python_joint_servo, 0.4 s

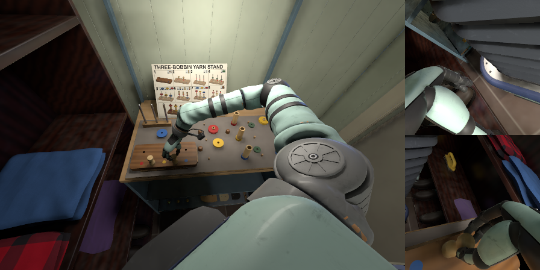R joints 63 62 -78 107 117 -51 -36, 397 -141 912, 0 -1 -100, -5 100 -1, 17, tips 12 25 104, 18 55 105, 3 54 105. L joints -16 15 -32 43 -36 3 38, 39 246 466, -25 13 -96, -85 44 28, 81, tips 13 10 103, 18 -89 104, 3 -90 105. Torso joints 310. Base. Head -36 48. Camera 85 -46 1435, 50 -39 -77, -58 -81 3
right.servo_j([1.097, 1.088, -1.359, 1.862, 2.050, -0.892, -0.624])
right.gripper.move(0.017)
right.move_thumb(0.012, 0.025, 0.104)
right.move_index(0.018, 0.055, 0.105)
right.move_middle(0.003, 0.054, 0.105)
left.servo_j([-0.281, 0.253, -0.558, 0.743, -0.628, 0.051, 0.661])
left.gripper.move(0.081)
left.move_thumb(0.013, 0.010, 0.103)
left.move_index(0.018, -0.089, 0.104)
left.move_middle(0.003, -0.090, 0.105)
torso.move(0.310)
base.move(0.000, 0.000, 0.000)
head.move(-0.621, 0.836)

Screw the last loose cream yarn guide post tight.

right.servo_j([0.949, 1.143, -1.278, 2.142, 1.084, -0.865, 0.766])
right.gripper.move(0.002)
right.move_thumb(0.015, 0.040, 0.100)
right.move_index(0.017, 0.044, 0.101)
right.move_middle(0.003, 0.049, 0.103)
left.servo_j([-0.280, 0.251, -0.554, 0.739, -0.630, 0.053, 0.658])
